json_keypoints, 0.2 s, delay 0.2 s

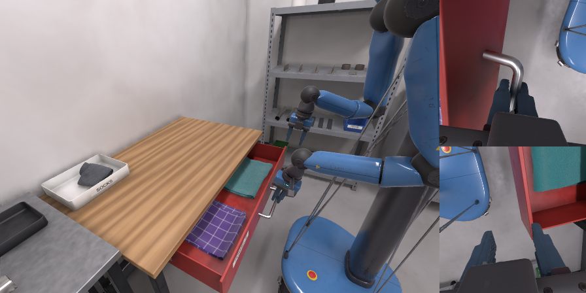R 306 -77 893, 14 0 -99, 99 1 14, 50. L 301 193 751, 29 1 -96, -96 -2 -30, 12. Base. Camera 192 825 1361, 44 -74 -50, -87 -49 -4
{"right": {"points": [289.2, -76.7, 1012.1, 270.8, -77.0, 888.4, 340.5, -76.3, 898.0]}, "left": {"points": [266.0, 191.8, 865.8, 286.1, 192.5, 746.4, 316.7, 193.2, 755.8]}, "base": [0.0, 0.0, 0.000]}

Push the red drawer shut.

{"right": {"points": [289.9, -76.7, 1011.8, 271.2, -77.0, 888.1, 341.0, -76.2, 897.6]}, "left": {"points": [344.6, 192.9, 859.2, 386.1, 192.9, 745.6, 411.8, 193.2, 758.7]}}
